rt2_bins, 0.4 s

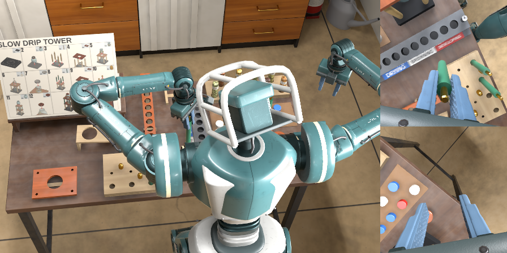R 439 -418 220, -1 0 -100, -58 -81 0, 44. L 317 111 251, -11 -11 -99, -75 66 1, 17. Base. Camera -739 278 1708, 58 -9 -81, -12 -99 3

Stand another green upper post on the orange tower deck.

0 128 128 128 128 128 128 153 149 59 148 128 128 128 254 128 128 128
